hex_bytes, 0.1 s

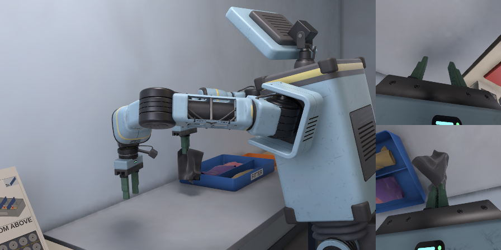R -26 346 1674, 0 100 0, -63 0 -77, 3. L -209 400 1294, 0 100 0, -36 0 -93, 51. Base. Camera 534, -1 14 99, 100 5 0

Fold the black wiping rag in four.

800800800800800800F5980080080080080080088E800800800
